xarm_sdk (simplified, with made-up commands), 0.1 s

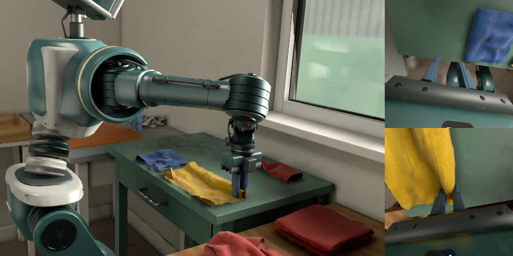R 399 -284 837, 0 0 -100, 100 0 0, 16. L 315 214 932, 0 0 -100, -7 -100 0, 38. Base. Camera -340 -1106 1291, 55 80 -24, 83 -56 4
right.set_servo_cartesian([399.5, -284.0, 836.6, 179.9, -0.1, 90.1])
right.set_gripper_position(120)
left.set_servo_cartesian([315.3, 214.3, 931.8, -180.0, 0.2, -4.2])
left.set_gripper_position(294)
base.move(0.0, 0.0, 0.0)

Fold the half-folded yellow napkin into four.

right.set_servo_cartesian([399.4, -284.0, 836.6, 179.9, -0.1, 90.1])
right.set_gripper_position(114)
